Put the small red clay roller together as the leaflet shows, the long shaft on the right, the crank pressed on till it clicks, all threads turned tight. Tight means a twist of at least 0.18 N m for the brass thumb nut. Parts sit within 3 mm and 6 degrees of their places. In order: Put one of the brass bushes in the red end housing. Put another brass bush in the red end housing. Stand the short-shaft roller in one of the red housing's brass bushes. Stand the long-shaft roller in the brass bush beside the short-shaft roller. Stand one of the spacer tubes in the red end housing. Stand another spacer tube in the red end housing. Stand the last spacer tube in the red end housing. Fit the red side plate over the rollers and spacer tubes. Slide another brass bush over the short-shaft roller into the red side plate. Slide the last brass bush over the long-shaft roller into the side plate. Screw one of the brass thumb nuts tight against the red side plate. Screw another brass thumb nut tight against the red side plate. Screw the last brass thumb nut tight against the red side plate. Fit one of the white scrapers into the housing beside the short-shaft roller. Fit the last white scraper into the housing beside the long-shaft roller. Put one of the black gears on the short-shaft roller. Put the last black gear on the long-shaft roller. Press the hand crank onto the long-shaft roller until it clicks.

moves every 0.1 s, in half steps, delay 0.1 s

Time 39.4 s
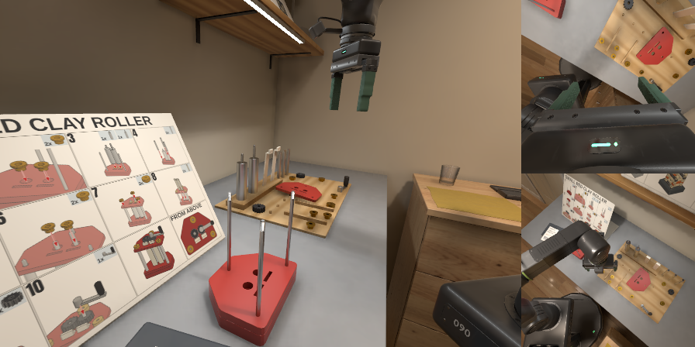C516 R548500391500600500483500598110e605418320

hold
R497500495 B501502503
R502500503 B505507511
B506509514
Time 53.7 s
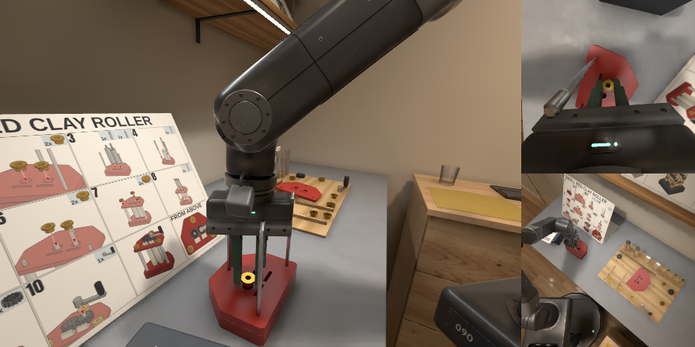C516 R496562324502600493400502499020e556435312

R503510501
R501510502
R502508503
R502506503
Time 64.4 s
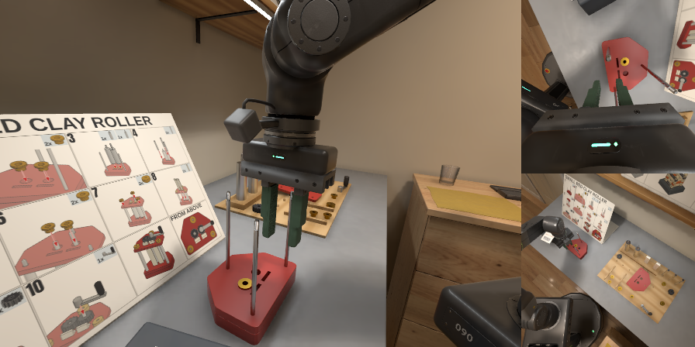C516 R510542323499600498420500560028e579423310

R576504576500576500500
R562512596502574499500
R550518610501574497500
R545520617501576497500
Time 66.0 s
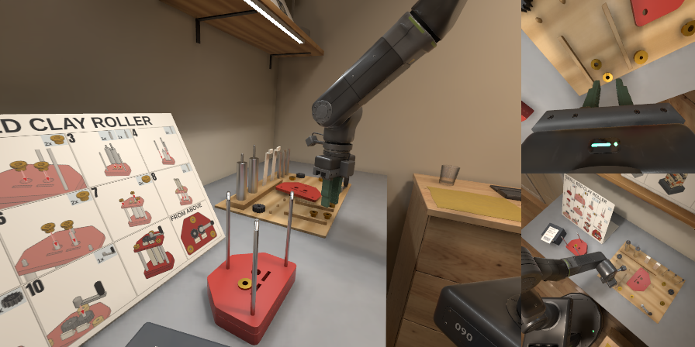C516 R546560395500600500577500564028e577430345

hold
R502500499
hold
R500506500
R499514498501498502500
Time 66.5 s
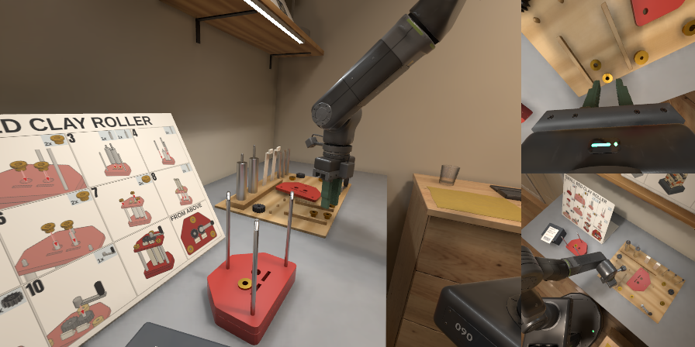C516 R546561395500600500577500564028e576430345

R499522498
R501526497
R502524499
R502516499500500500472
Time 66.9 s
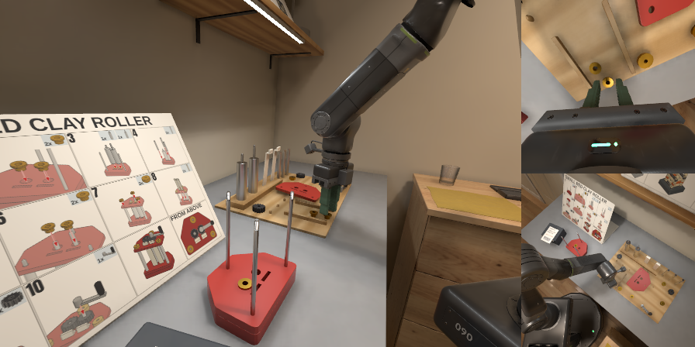C516 R546566395500600500577500564028e574432347

R502508499
R501504497
hold
hold
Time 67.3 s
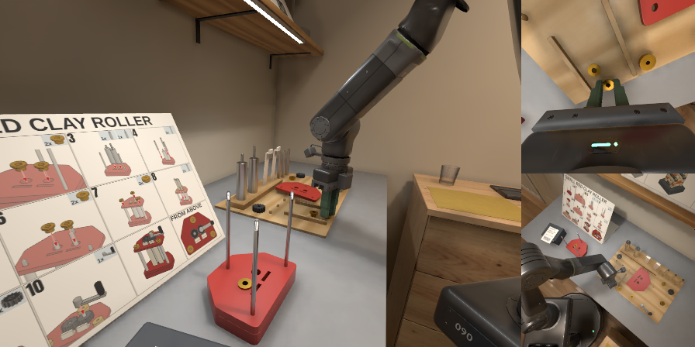C516 R546568395500600500577500564019e572433349

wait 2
R501488497
R500474496500502500500
R491458489500508500500
R481450479500516500500
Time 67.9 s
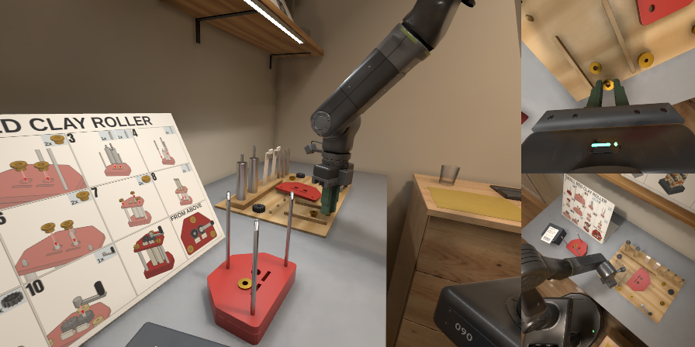C516 R545564394500600500578500563019e574432347

R462452458500530500500
R446462439500544500500
R437472428500552500500
R435476427500554500500
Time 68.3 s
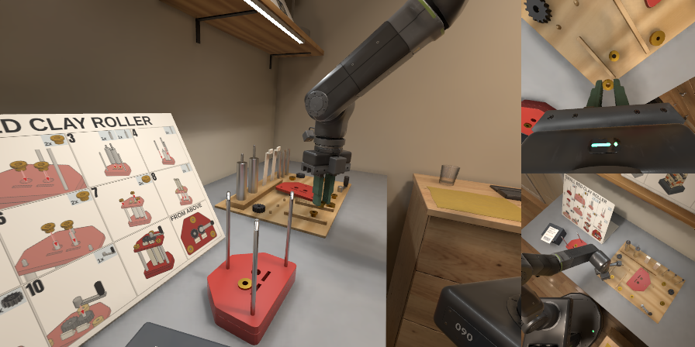C516 R536555384500600501591500541019e577428338

R435480427498554501500
R435480427498554501500
R436482426498554501500
R435482424500554500500
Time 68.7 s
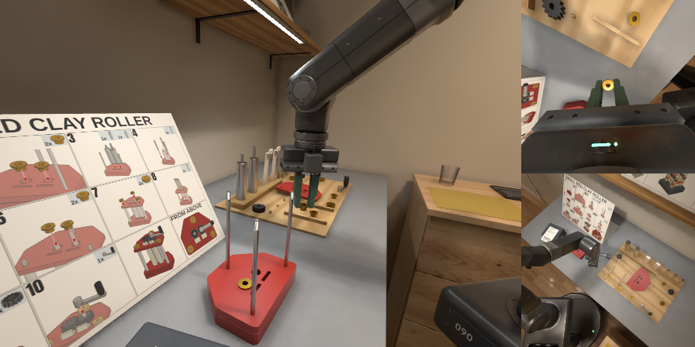C516 R522551369500600500600500502019e574427329

R437484423500554500500
R438484425498554501500
R442486423498554501500
R444490424500554500500
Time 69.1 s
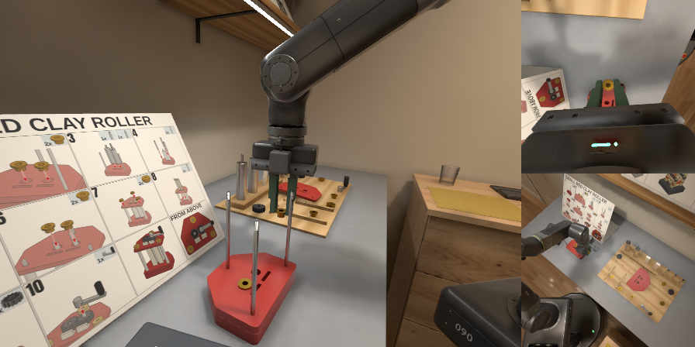C516 R508548352501600500593499463019e571427322

R454502425501552502500
R468518428499546503500
R482536441499536503500
R496550456498528501500
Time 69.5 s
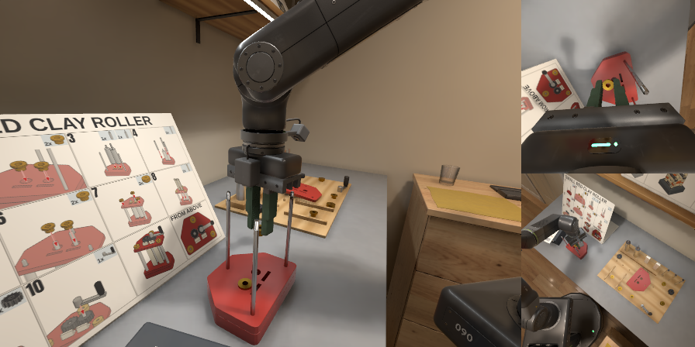C516 R499550337500600500574500432019e566429316

R501548474498518501500
R503538489
R502524496
R502516499
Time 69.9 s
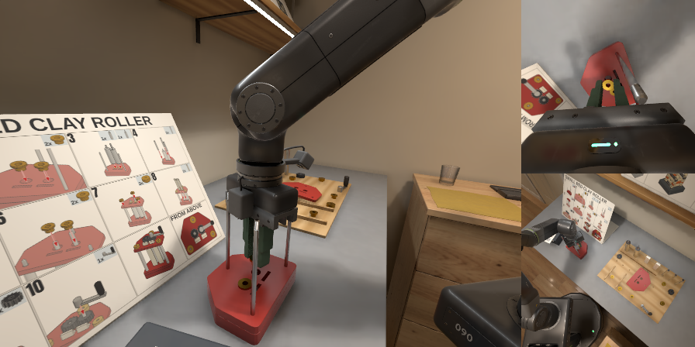C516 R499559332500600500566500425019e560432314

hold
hold
hold
hold
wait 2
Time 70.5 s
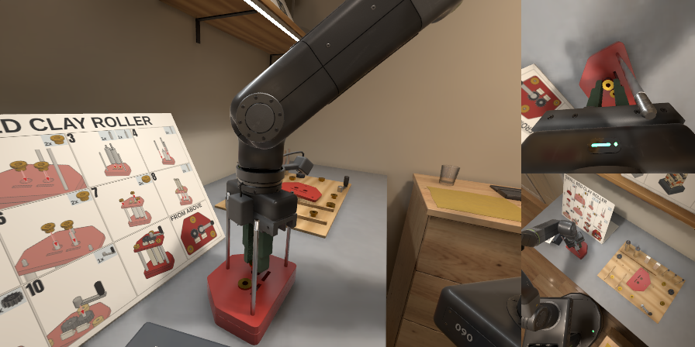C516 R499561332500600500566500425019e558433314

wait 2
R504500500502502499500
R504502500
R502504499
R502504499
R502504499
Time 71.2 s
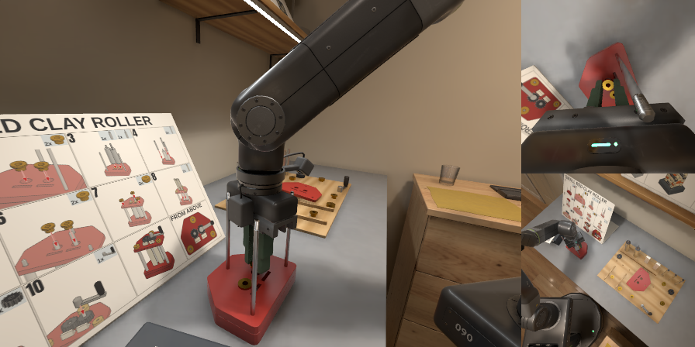C516 R499562332501600500566500424019e558433313

R502504499
R502506499
R503506501
hold
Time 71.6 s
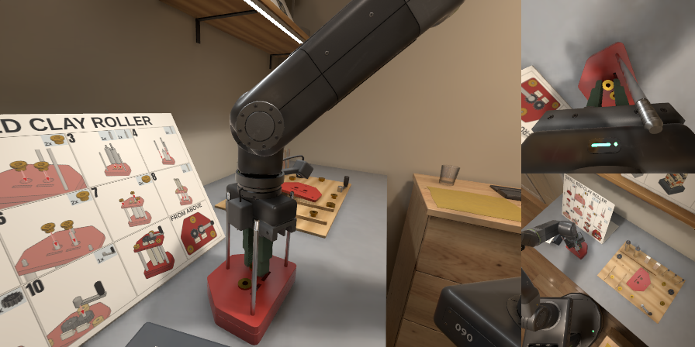C516 R499563332501600500566500424019e557434313

hold
R502498499
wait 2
R502502499
R502504499501500502510
R502504499501500502509
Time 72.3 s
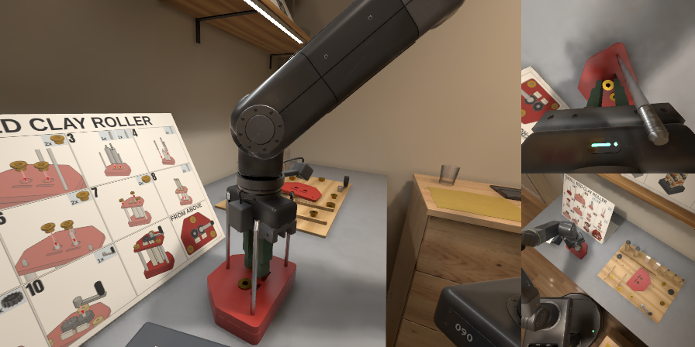C516 R499564332501600500566500424019e556434313

R503500501500500500500
hold
hold
R502500499
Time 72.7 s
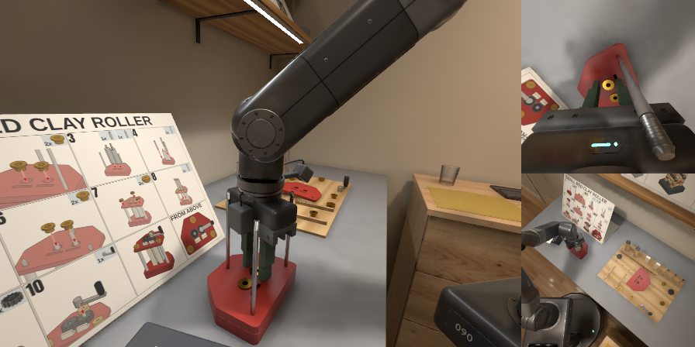C516 R499564332500600501566500424028e556434313

hold
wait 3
R502486499
R501470502500498500500
R500450512502496499500
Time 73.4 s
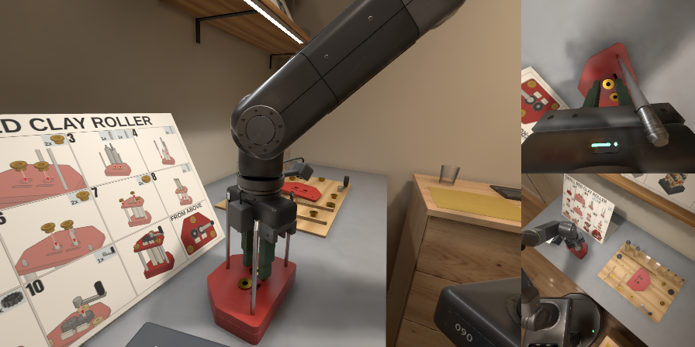C516 R499563332500600501566500425028e556434313

R499438526503490498500
R494426550504478495500
R489422573506464494500
R487434589506454494500
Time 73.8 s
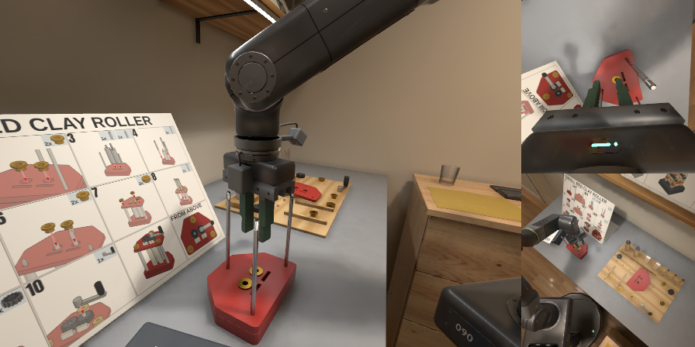C516 R498549340502600503574500433028e563430315

R487448598507446496495
R487458602507444496500
R487460602510442497500
R487462602510442497500
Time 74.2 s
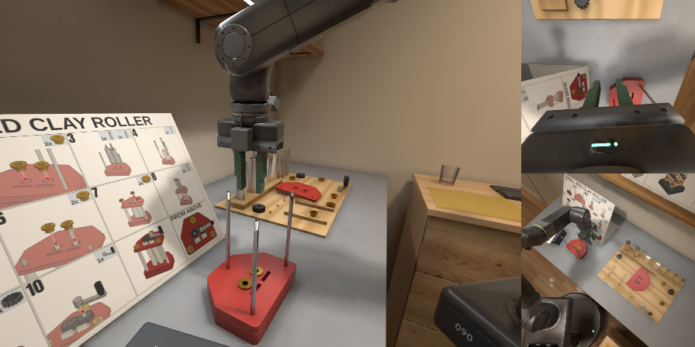C516 R495538361503600509594500467023e564430322

R487464602509442499500
R487464602509444499500
R486464600510444501500
R485464599510442501500
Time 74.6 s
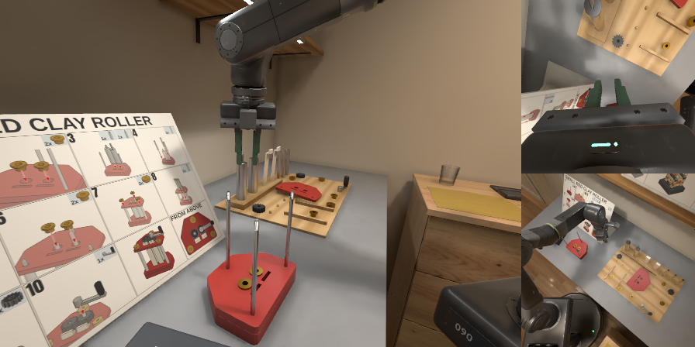C516 R491530383499599516600500509023e563432329

R487466598509442504500
R486472596509444504500
R488480590509448504500
R490500571507460505500
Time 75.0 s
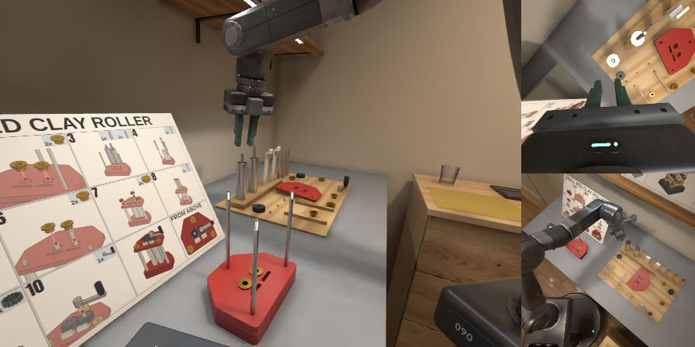C516 R488524404489598519587500549023e562434338

R494516545506474503500
R499522522504486502500
R500518504
R503510498
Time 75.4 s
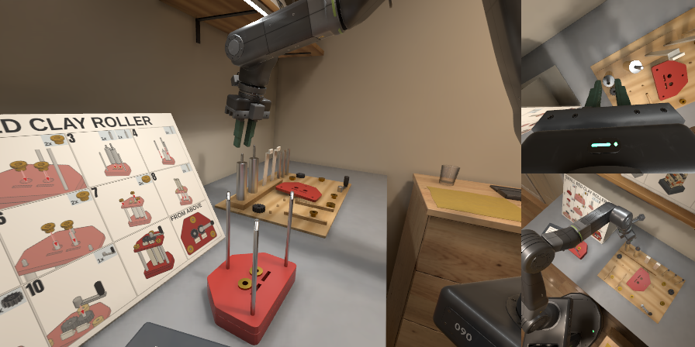C516 R486527413484597519577500564023e560437344

hold
hold
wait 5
R502506496
R502514496502498499500
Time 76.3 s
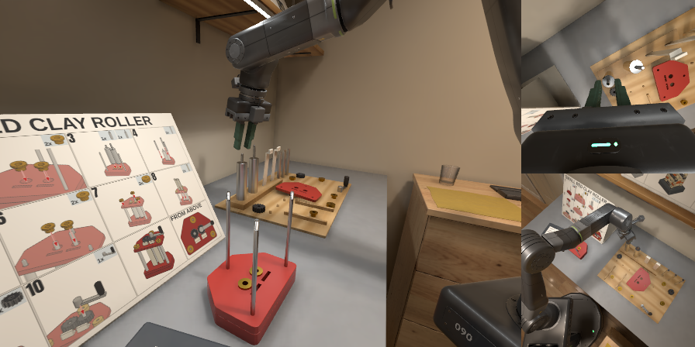C516 R486529413483597520577500564023e560438344

R502524496
R501530497
R502526499
R502516499501500502477
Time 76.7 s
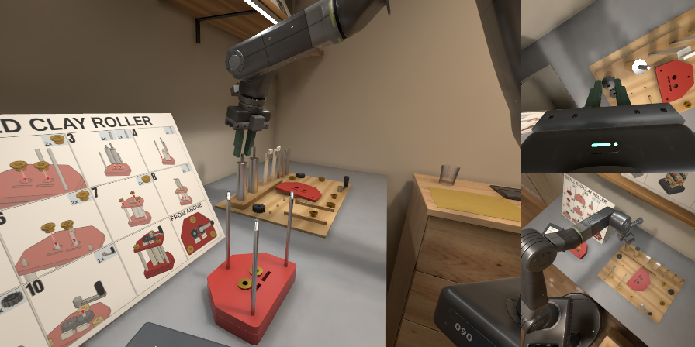C516 R486534413484597520577500564023e559439345

R503506498
R503502498
hold
hold
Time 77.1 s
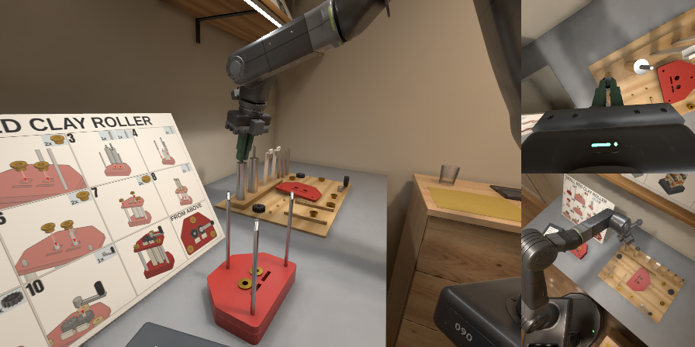C516 R486536413483596520577500564007e558439345

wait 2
R502494499
R502486499
R502472499
R503460494
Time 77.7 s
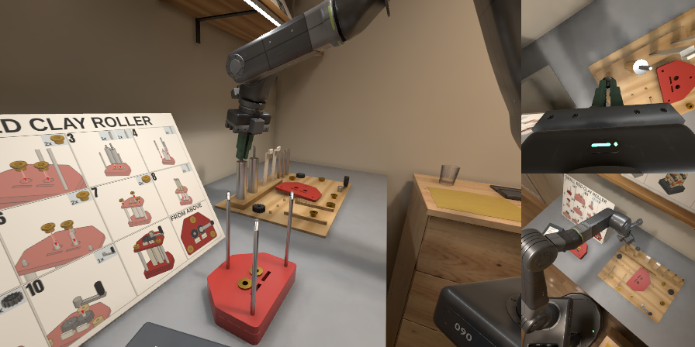C516 R486535413483596520577500564007e558439345

R506452474500496500500
R506452450500492500500
R512460417500486500500
R515472390500482500500
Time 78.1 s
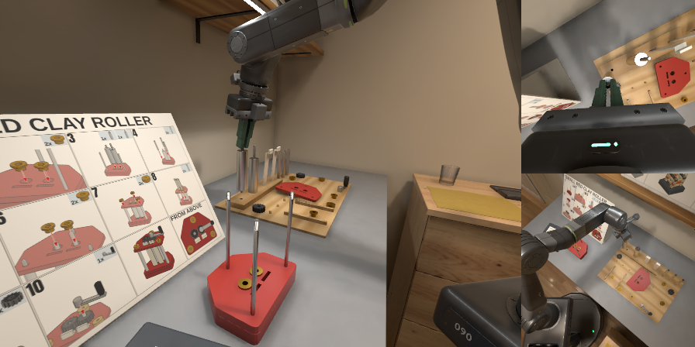C516 R487526406483596520574500567007e562435340

R515480371500480500500
R517486365500478500500
R517488365500476500500
R518490363498476501500
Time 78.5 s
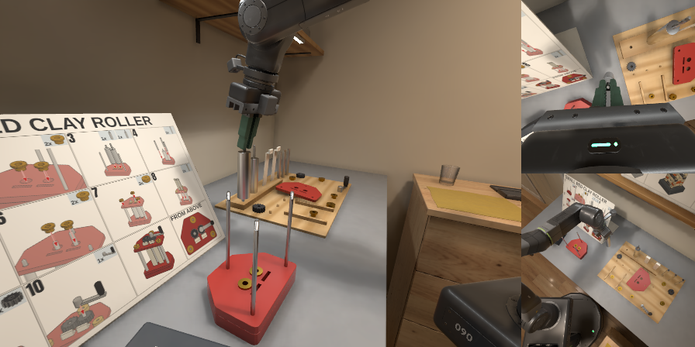C516 R490522378480596517562499578007e573427327

R516490364498478501500
R516490364500478500500
R516492364499476498500
R512496366497478499500
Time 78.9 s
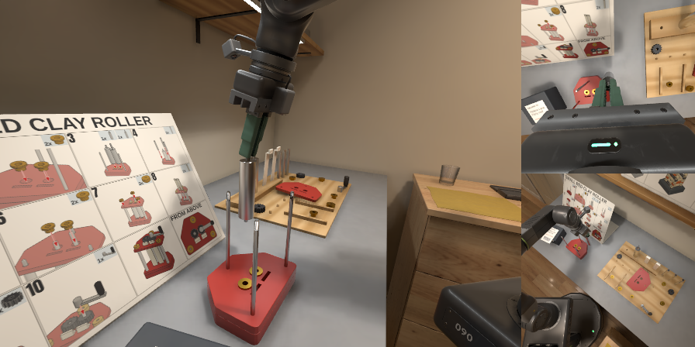C516 R493521349477596514548499587007e584422316

R508504382498480501500
R503516406500484500500
R500526440500490500500
R499532470498494501500
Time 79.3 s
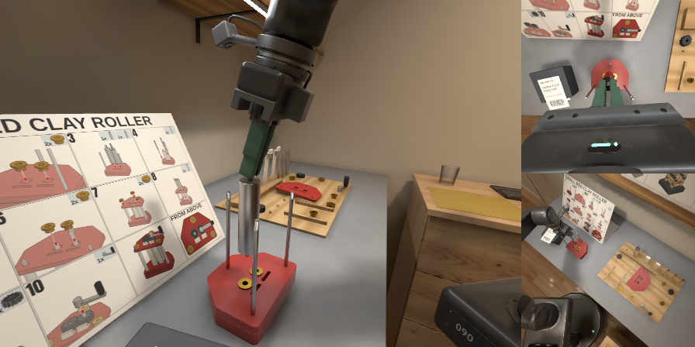C516 R495523326476596510536499593007e589421310

R501528490
R501518497
R502508499
hold
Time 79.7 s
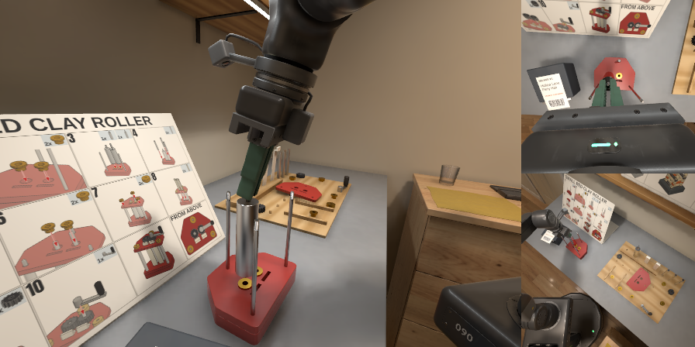C516 R495528324475596509535500594007e586421309

hold
hold
hold
R501498502
hold
R501498502
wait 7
R502498499499500498500
R503500501
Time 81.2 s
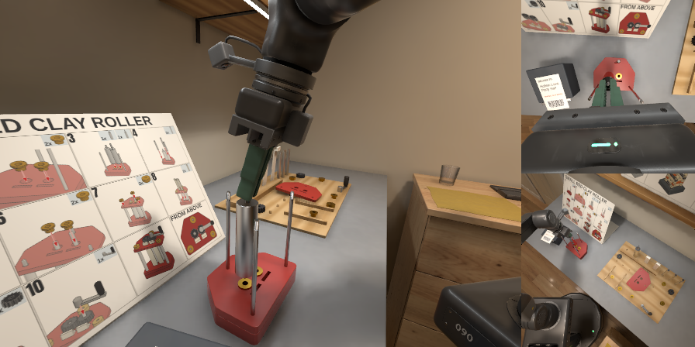C516 R495528324475596509535500594007e586421309

R503504501
R503508501
R502510499
R502510499
